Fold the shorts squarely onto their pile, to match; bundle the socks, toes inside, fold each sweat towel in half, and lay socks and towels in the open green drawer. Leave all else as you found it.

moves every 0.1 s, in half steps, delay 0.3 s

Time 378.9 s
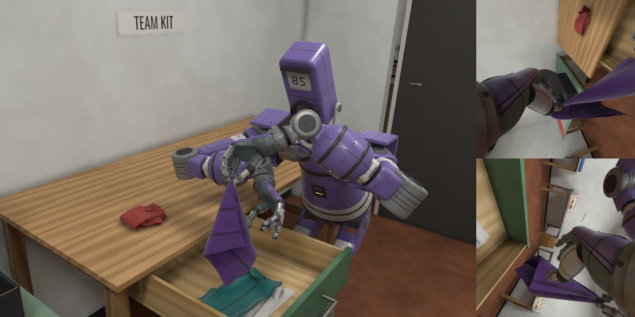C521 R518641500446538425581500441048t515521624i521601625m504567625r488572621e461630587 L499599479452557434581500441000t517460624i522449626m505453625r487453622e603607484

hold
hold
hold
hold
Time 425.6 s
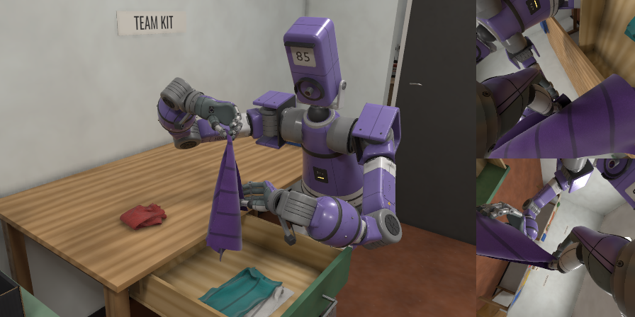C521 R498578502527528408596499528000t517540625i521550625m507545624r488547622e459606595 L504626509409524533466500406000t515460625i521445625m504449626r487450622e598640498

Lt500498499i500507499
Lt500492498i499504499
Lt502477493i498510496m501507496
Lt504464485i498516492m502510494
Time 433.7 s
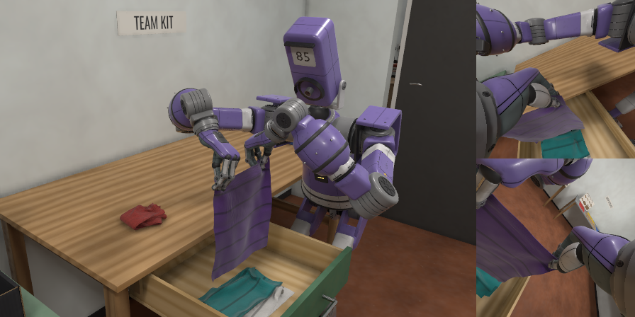C521 R495610493488596476582496443000t518541625i521550626m507546624r488547622e465590583 L524611533512597521581502442000t514451624i523446626m505448628r487453622e590612490

R531514476 L532520478
R531514476 L531520476499502496500
R531518476500500502500 L530520477499502496500
R530518477e515494478 L530520479497502497500
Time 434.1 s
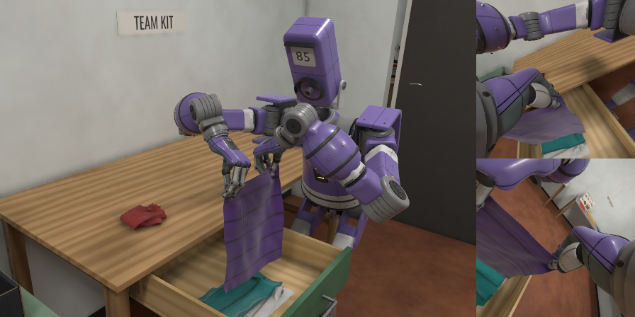C521 R501612489488597477581496442000t518541625i521550626m507546624r488547622e468591578 L530615528514597517581499441000t514451624i523446626m505448628r487453622e596614489

R530520479500500502500 L530522479497500497500
R530522479500500502500 L530522481497500497500
R530526479 L528524481
R528524479500502502500 L526524480499502496500
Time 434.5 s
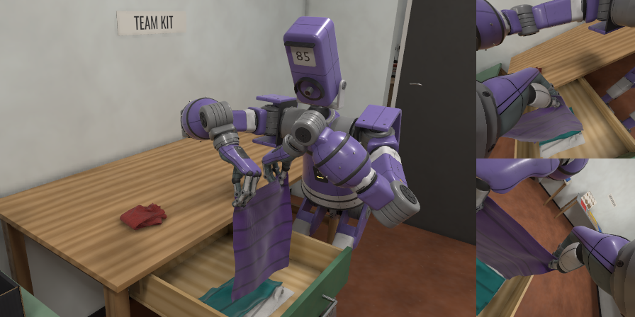C521 R509617483486597478581498442000t518541625i521550626m507546624r488547622e471590573 L537620523517597516580496441000t514451624i523446626m505448628r487453622e603617488

R521522483 L523520482
R516516488 L516514488498500499500
R507508494500500500500 L507506496
hold
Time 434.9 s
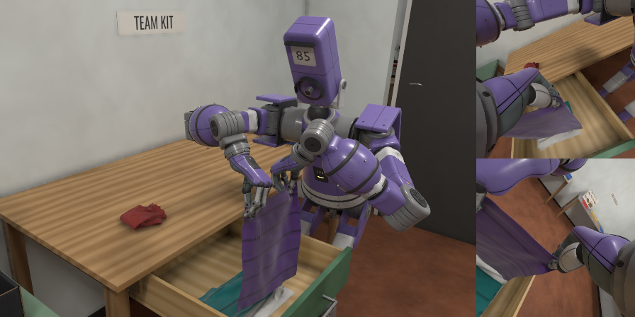C521 R514622480485597478581499441000t518541625i521550626m507546624r488547622e474592569 L543624519519597515580494440000t514451624i523446626m505448628r487453622e609619488

R500500500
hold
hold
hold
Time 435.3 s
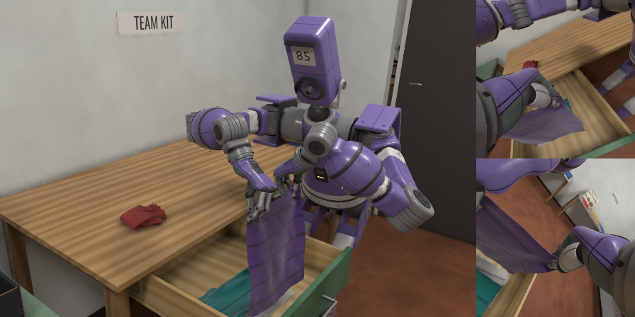C521 R514622479485597479581499441000t518541625i521550626m507546624r488547622e475592568 L543625518519597514580493440000t514451624i523445626m505448628r487453622e611620488

hold
hold
hold
hold
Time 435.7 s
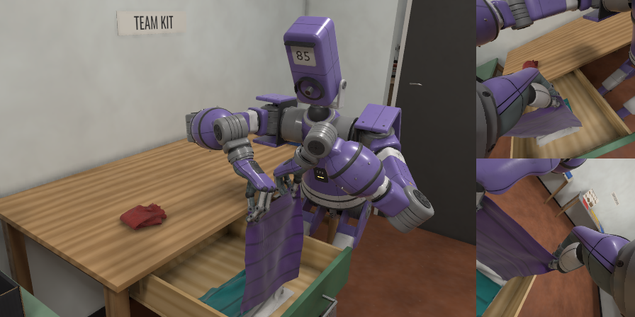C521 R514622479485597478581499441000t518541625i521550626m507546624r488547622e475592568 L543625518519597514580493440000t514451624i523445626m505448628r487453622e611620488

hold
hold
hold
hold
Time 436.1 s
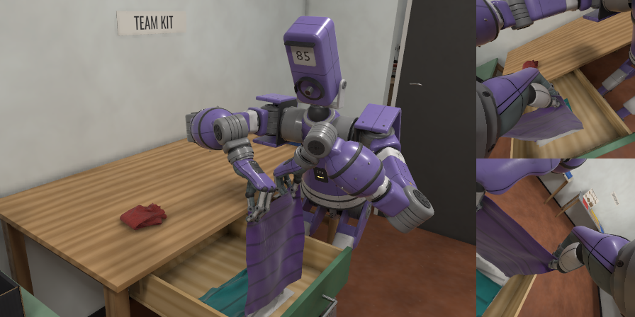C521 R514622479485597478581499441000t518541625i521550626m507546624r488547622e475592568 L543625518519597514580493440000t514451624i523445626m505448628r487453622e611620488

hold
hold
hold
hold
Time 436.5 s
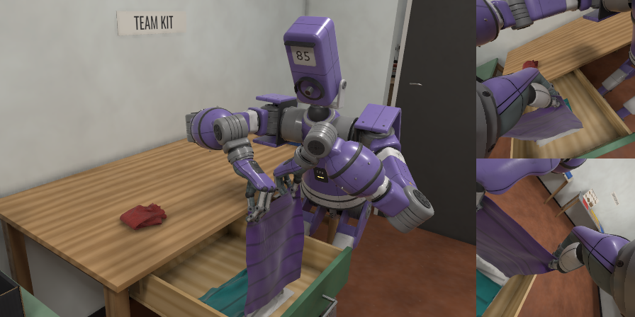C521 R514622479485597478581499441000t518541625i521550626m507546624r488547622e475592568 L543625518519597514580493440000t514451624i523445626m505448628r487453622e611620488

hold
hold
hold
hold
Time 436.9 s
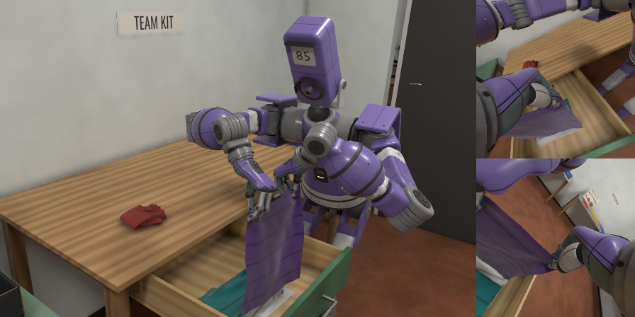C521 R514622479485597478581499441000t518541625i521550626m507546624r488547622e475592568 L543625518519597514580493440000t514451624i523445626m505448628r487453622e611620488

hold
hold
hold
hold
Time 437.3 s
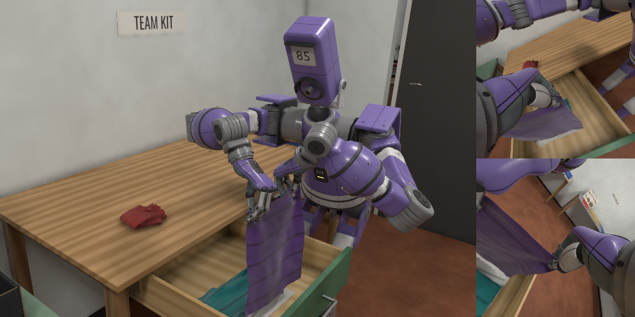C521 R514622479485597478581499441000t518541625i521550626m507546624r488547622e475592568 L543625518519597514580493440000t514451624i523445626m505448628r487453622e611620488

hold
hold
hold
hold
